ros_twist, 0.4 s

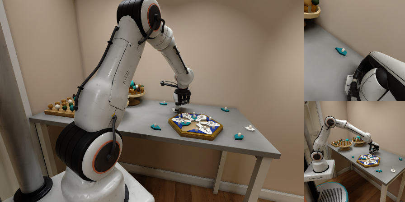R 711 192 7, 3 3 -100, 85 52 4, 0, tips 24 50 154, 26 82 156, 9 62 102, -14 58 90, -30 56 81. Base. Camera -46 -300 361, 68 66 -32, 70 -71 3

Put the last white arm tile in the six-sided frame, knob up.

twist: {linear: {x: 0.000, y: -0.001, z: 0.014}, angular: {x: 0.00, y: 0.00, z: 0.00}}
gripper: {position: 0.000}
thumb: {thumb_x: 0.000, thumb_y: 0.000, thumb_z: 0.000}
index: {index_x: 0.001, index_y: -0.004, index_z: 0.000}
middle: {middle_x: 0.000, middle_y: 0.001, middle_z: -0.006}
ring: {ring_x: 0.000, ring_y: 0.001, ring_z: -0.006}
little: {little_x: -0.002, little_y: 0.001, little_z: -0.005}
cmd_vel: {linear: {x: 0.000, y: 0.000}, angular: {z: 0.000}}
